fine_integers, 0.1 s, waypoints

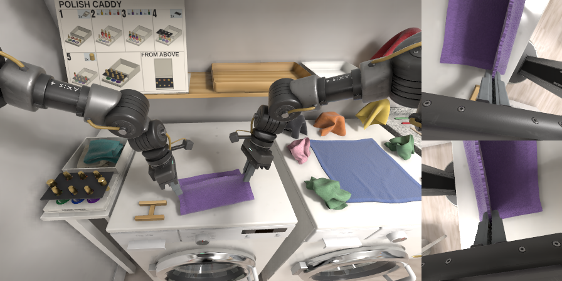R 491 -141 77, -24 25 -94, 96 20 -19, 3. L 452 81 77, -14 -26 -96, -96 -20 19, 3. Base. Head -3 41. Camera 135 -4 558, 75 -4 -66, -5 -100 0
49086,-14065,7710,-17941,-21340,-612,343,45212,8146,7696,22293,-17754,725,259,0,0,0,-520,7204

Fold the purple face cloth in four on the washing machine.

50491,-13919,6874,-17770,-20901,168,509,46939,8476,6859,21914,-17283,-43,0,-1,0,0,-359,7092
